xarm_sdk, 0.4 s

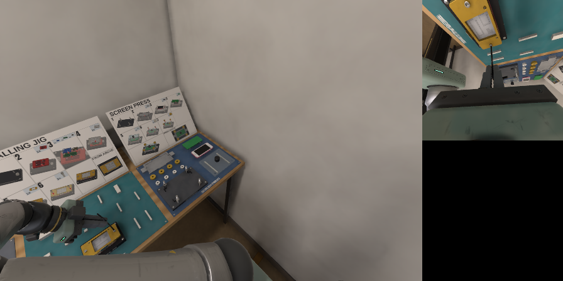R 425 185 116, -18 -58 -80, 96 -29 0, 4. Base. Camera -7 92 706, 54 -51 -67, -69 -72 0
arm.set_servo_cartesian([424.7, 184.9, 115.8, 179.9, 37.2, 72.9])
arm.set_gripper_position(27)
base.move(0.0, 0.0, 0.0)

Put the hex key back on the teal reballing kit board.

arm.set_servo_cartesian([423.5, 186.1, 121.3, 179.9, 37.1, 81.9])
arm.set_gripper_position(0)
base.move(0.0, 0.1, 0.0)
